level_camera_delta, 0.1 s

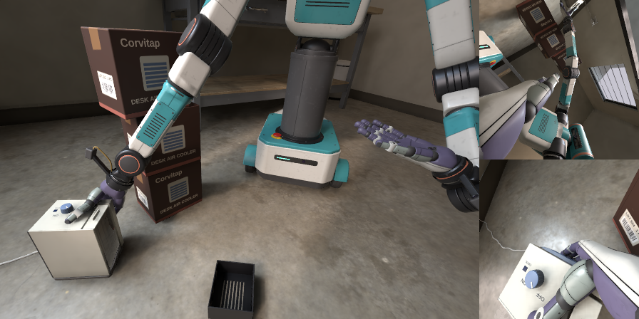R -386 448 436, -47 52 -71, -33 64 69, 93, tips 26 -21 117, 21 107 117, 4 109 120, -12 110 117, -28 105 96. L 346 118 428, -35 -94 4, 78 -32 -54, 27, tips 56 -104 74, 27 -141 92, 5 -150 97, -17 -142 92, -40 -121 80. Camera 575, 3 49 87, 100 -5 0

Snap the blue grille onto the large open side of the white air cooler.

R506503509506500500500t467525501i500500500m500501500r500499501l500500500 L499500499500500500501t500500500i500500500m500501501r500500500l500501500
